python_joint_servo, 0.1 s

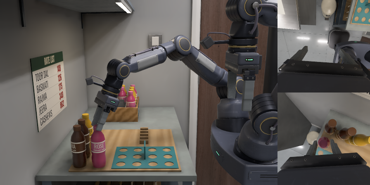R joints -29 62 7 51 -29 54 12, 642 124 172, 37 21 -91, 49 -87 0, 45. L joints -8 -26 -15 104 -27 98 -10, 218 382 335, 0 0 -100, 0 -100 0, 110. Torso joints 536. Base. Camera 437 1048 510, 5 -97 -23, -100 -5 -2
right.servo_j([-0.506, 1.087, 0.119, 0.892, -0.499, 0.951, 0.216])
right.gripper.move(0.045)
left.servo_j([-0.144, -0.456, -0.267, 1.814, -0.470, 1.716, -0.181])
left.gripper.move(0.110)
torso.move(0.536)
base.move(0.000, 0.000, 0.000)

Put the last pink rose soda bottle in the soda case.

right.servo_j([-0.503, 1.090, 0.115, 0.910, -0.501, 0.930, 0.222])
